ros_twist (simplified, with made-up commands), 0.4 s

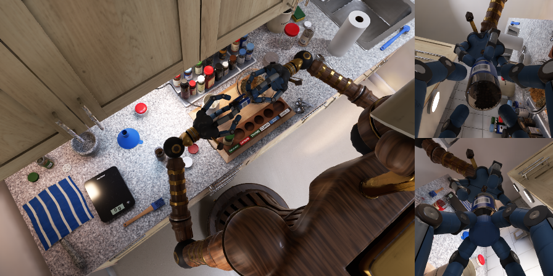R 481 -175 330, 0 100 0, 99 0 16, 35, tips 0 -26 177, 27 0 178, 0 28 178, -27 0 178. L 480 -61 330, 0 -100 0, -85 1 -53, 69, tips 0 44 179, 44 0 179, 0 -44 179, -44 0 179. Base. Camera 171 337 1333, 25 -23 -94, -60 -80 3

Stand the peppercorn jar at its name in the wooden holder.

right_twist: {linear: {x: -0.001, y: 0.000, z: 0.000}, angular: {x: 0.00, y: 0.00, z: 0.00}}
right_gripper: {position: 0.020}
right_thumb: {thumb_x: 0.000, thumb_y: 0.000, thumb_z: 0.000}
right_index: {index_x: 0.000, index_y: 0.000, index_z: 0.000}
right_middle: {middle_x: 0.000, middle_y: 0.000, middle_z: 0.000}
right_ring: {ring_x: 0.000, ring_y: 0.000, ring_z: 0.000}
left_twist: {linear: {x: 0.000, y: -0.039, z: -0.002}, angular: {x: 0.00, y: 0.00, z: 0.00}}
left_gripper: {position: 0.070}
left_thumb: {thumb_x: 0.000, thumb_y: 0.000, thumb_z: 0.000}
left_index: {index_x: 0.000, index_y: 0.000, index_z: 0.000}
left_middle: {middle_x: 0.000, middle_y: 0.000, middle_z: 0.000}
left_ring: {ring_x: 0.000, ring_y: 0.000, ring_z: 0.000}
cmd_vel: {linear: {x: 0.000, y: 0.000}, angular: {z: 0.000}}
